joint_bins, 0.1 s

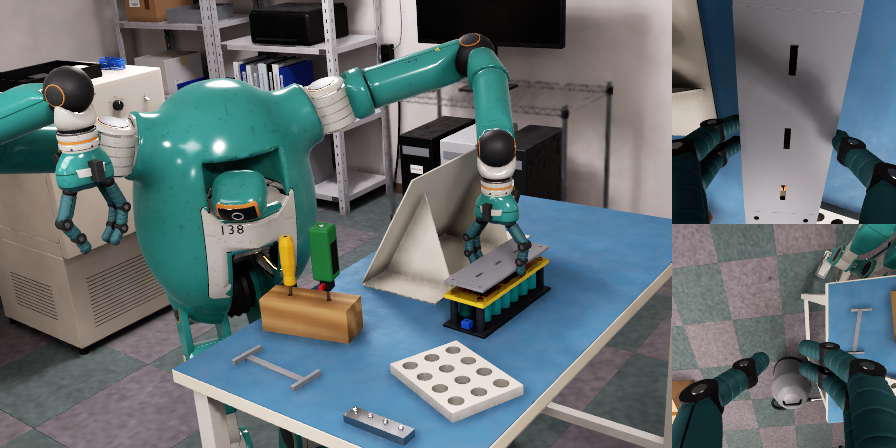R joints 92 88 -52 107 -70 108 113, 400 -333 333, 0 0 -100, -39 92 0, 28, tips 0 -23 146, 12 22 147, -12 22 147. L joints 99 95 -107 110 -81 64 54, 397 413 101, -1 -1 -100, 92 40 -1, 83, tips 0 53 145, 12 -46 146, -12 -47 147. Torso joints 472. Base. Camera 1691 -478 793, -86 37 -35, 42 90 -8

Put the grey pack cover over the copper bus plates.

128 128 128 128 128 128 128 57 128 128 128 128 128 128 128 128 128 127 127 128 128 128 127 128 138 128 128 128 128 128 128 128 128 128 128 128 128 128
